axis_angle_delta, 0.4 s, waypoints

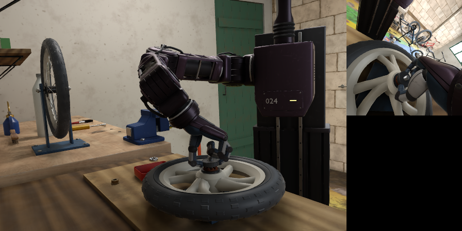R 503 -93 93, 0 1 -100, -65 76 1, 19, tips 14 18 91, 14 60 92, 5 38 53, -8 35 47, -18 34 43. Base. Camera 1036 119 278, -87 -48 -12, -48 88 -6

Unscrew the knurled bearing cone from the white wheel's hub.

position: 0.0 0.0 -0.1; rotation: -0.13 -0.01 -0.99 3.5; gripper: 1.9; thumb: 0.0 -0.1 -0.1; index: 0.0 0.1 0.0; middle: 0.0 0.0 0.1; ring: 0.0 0.0 0.0; little: 0.0 0.0 0.0
base: 0.0 0.0 0.0
